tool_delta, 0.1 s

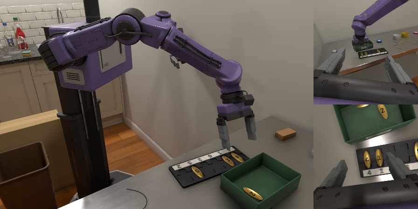R 249 429 623, 16 92 -36, -91 0 -41, 94. L 128 260 960, 21 13 -97, -95 25 -17, 94. Camera 501, -1 43 90, 100 3 0

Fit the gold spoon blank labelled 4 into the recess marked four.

R498500443500500500501 L500500499
